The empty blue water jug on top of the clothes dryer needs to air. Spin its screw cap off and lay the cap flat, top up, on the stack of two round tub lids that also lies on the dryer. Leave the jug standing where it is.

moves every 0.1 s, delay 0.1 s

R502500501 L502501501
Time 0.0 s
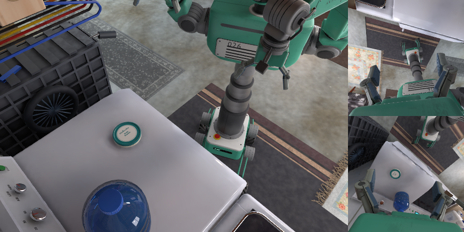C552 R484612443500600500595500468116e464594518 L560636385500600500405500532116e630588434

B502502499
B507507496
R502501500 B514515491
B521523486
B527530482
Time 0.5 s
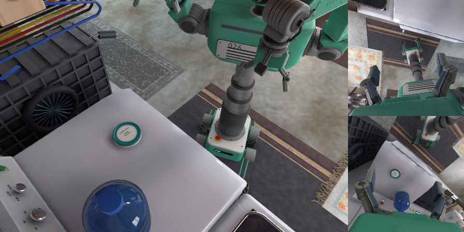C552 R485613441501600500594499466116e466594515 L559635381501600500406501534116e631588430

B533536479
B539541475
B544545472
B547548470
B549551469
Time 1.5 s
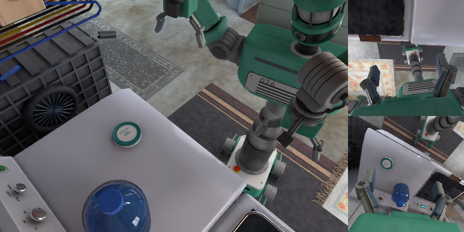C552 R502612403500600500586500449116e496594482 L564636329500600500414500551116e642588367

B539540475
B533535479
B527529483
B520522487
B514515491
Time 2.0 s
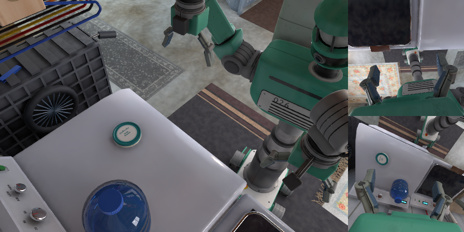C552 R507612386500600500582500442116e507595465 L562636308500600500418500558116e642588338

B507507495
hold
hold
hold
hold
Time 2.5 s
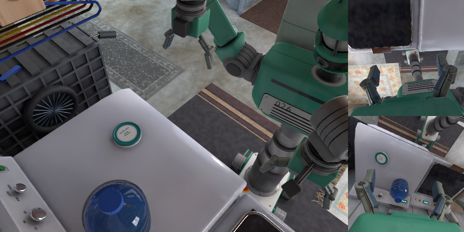C552 R507612385500600500581500441116e509595462 L561636306500600500419500559116e642588333

hold
hold
hold
hold
hold
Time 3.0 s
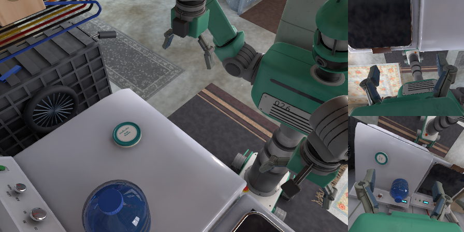C552 R507612385500600500581500441116e509594462 L561636306500600500419500559116e642588332

hold
R502500500 L502500501
R502495500e500495498 L502495501e497496499
R502488501e499487498 L502488500e497489499
R502481501e499480498 L502481500e496482499
R502475501e501477497 L502476500e496480500
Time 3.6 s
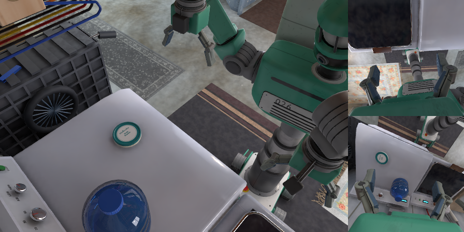C552 R507609385500600500581500441116e509592461 L561632306500600500419500559116e642586332

R502473500e502476496 L502474501e496480500
R502475500e501477497 L502476501e496480500
R502478500e500478498 L502478500e496480499
R502480500e499478498 L502479500e496480499
R502480500e499478498 L502480500e497480499
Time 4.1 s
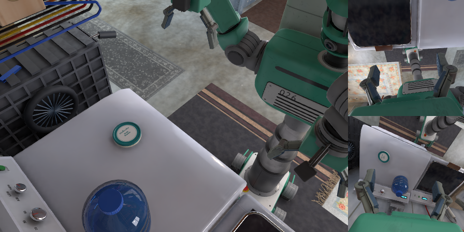C552 R506596385500600500581500441116e510580461 L561619306500600500419500559116e642575333

R502479501e500478498 L502480501e497480499
R503478501e500478498 L502479500e497480499
R503479501e500478498 L502479500e496480499
R502479500e499478498 L502479500e497480499
R502482500e498479499 L502482501e497480499
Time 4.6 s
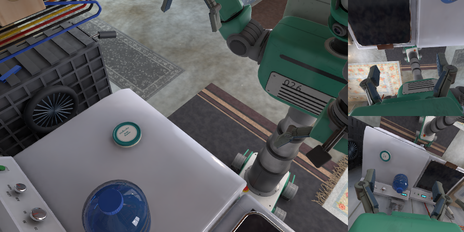C552 R507585385500600500581500441116e510569461 L561608306500600500419500559116e642563333

R502487500e497482500 L502488501e498481499
L502494501
R502499501 L503499500
hold
R502499500
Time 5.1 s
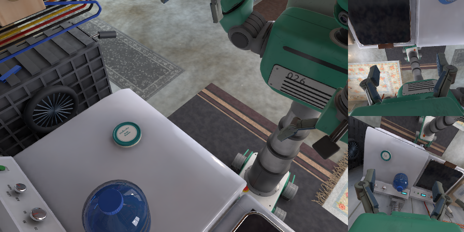C552 R507580385500600500581500441116e509562462 L561603306500600500419500559116e642556332

hold
R502500500500501500470 L501501501500500501484
R498507494500507500500 L495506501498502504500
R492516486500514500500 L487514501497505507500
R486525477500523500500 L478522500495509511500
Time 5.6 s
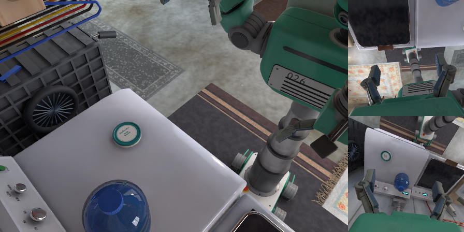C552 R506582383501600500577500436116e509562461 L559605306497600498420498560106e643556333

R482531471500530501500 L470527500493511515500
R479536466500534501500e497498476 L465532500492512517500
R478540464499535501500e495500470 L462535501492512518500
R477542462499534500500e496501467 L460536501492512518500
R476542462499534500500e497502463 L458537502492512518500
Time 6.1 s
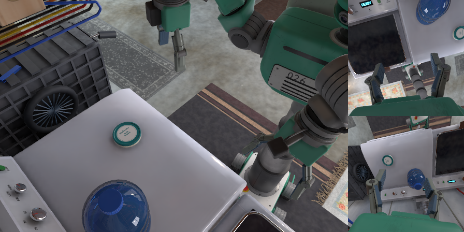C552 R495599367500600500532500405086e509561451 L542620306470595490436488576100e641557331

R476542461499535501500e497504460 L458537502492512519500
R476541462499535501500e497507458 L459538502492512519500
R477541462499534501500e497510455 L459537501492512518500
R477541462499534501500e496514453 L459537501492512518500
R476542461499535501500 L458537502492512518500
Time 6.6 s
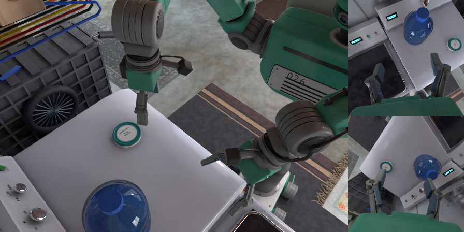C552 R481621347500600500472500404086e508563430 L519639307441580487458483589100e631564327

R476542461499535501500 L458537502492512518500
R476542462499534501500 L458536502492512519500
R476542462499534501500 L458535503492512519500
R477542462499535500500 L459534503492512518500
R478541462499535500500 L459531503492512518500
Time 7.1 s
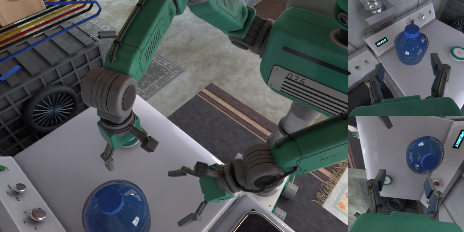C552 R468642327500600501421501438086e506575405 L496657308417556493483487598100e616581322

R480537466499534501500e495551456 L463527503492512518500
R483532471499533501500e496553461 L468522504492512518500
R487524478499529501500e498550467 L476516502493510516500e488556481
R492518484499523501500 L483512501494507513500e493549486
R497510492499513501500 L492506502497504508500e495532492
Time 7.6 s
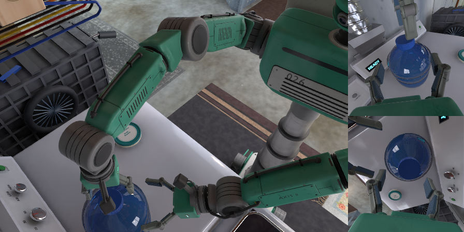C552 R458658312500600500400500490086e505598385 L479669309405531506505498600100e605608312

Le499516495
hold
hold
hold
hold
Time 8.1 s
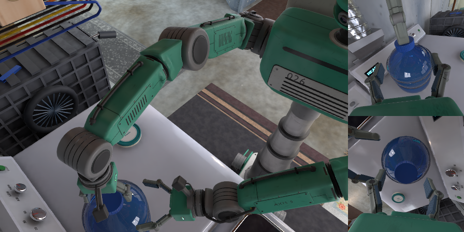C552 R457660310500600500400500498086e505603381 L477670309404526507507500600100e604615310

L503501502
L505501503
hold
hold
L503500502
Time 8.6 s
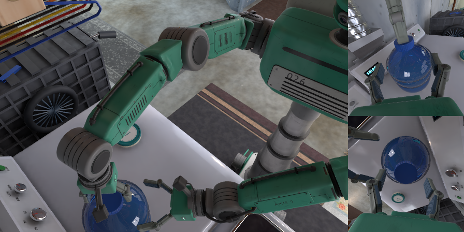C552 R457660310500600500400500498086e505603381 L478670309404526507507500600100e605615311

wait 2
L499505502
L493512502
L490519502
L489521501
L493519502
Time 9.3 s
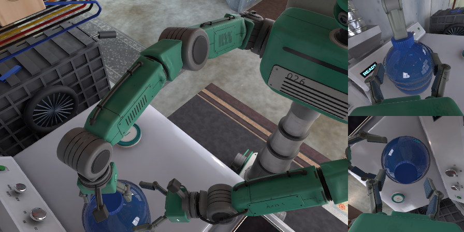C552 R457660310500600500400500498086e505603382 L474676309404527507508500600100e603621311

L497516502
R504500502 L501513502
L503513502
hold
L502512502
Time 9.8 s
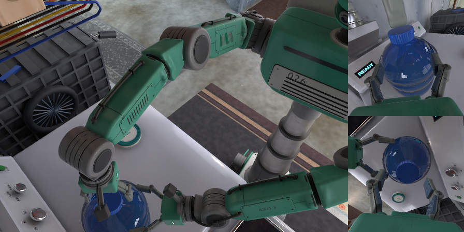C552 R457660310500600500400500498086e505603381 L471680309403525508508499600101e601631313

L502512502498500498500
hold
hold
R499505501500501500500 L502512502
R498511501
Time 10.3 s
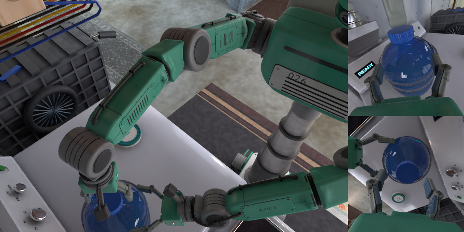C552 R457660310500600500400500498086e505604381 L471680309403525508508499600102e600632313

R498516501501502500500
R499518501501502500500
R500516501500502500500
R500513501500502500500
R500509501
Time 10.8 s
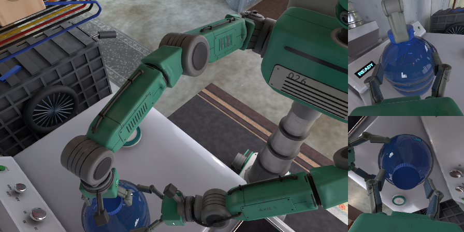C552 R456667310500600500400500501086e504607380 L471680309403525508508499600102e600632313

hold
hold
R501501501500500500460
R501501501500500500460
R501502501500500500460
R501502501500500500463
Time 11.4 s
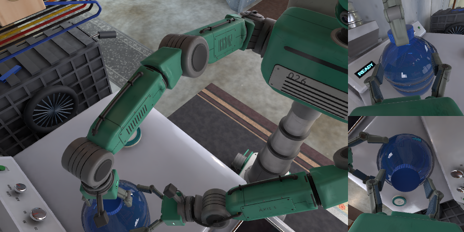C552 R456668310500600501400500502080e504608380 L471680309403525508508499600102e600632313

hold
hold
hold
R501502501500495500500
R501502501500487500500
R501502501500476500500
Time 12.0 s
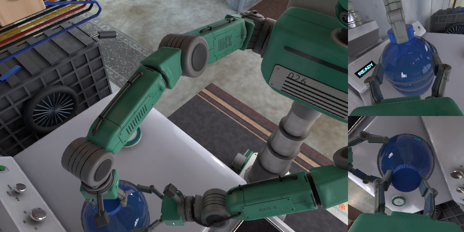C552 R456668310500600500400500499058e504608380 L471680309403525508508499600102e600632313

R501501501500467500500
R501501501500457500500
R501501501500448500500
R501501501500444500500
R501501501500444499500
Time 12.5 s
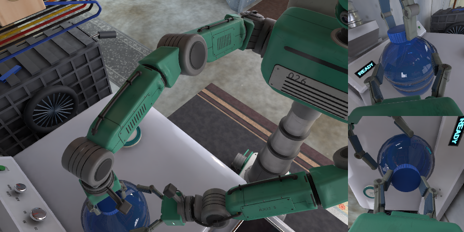C552 R456668310500600500424500435058e503608381 L471680309403525507508499600102e600632313

R501501501500444500500
R501501501500444500500
R501501501501444500500
R501501501501444500500e497512499
R501501501500444500500
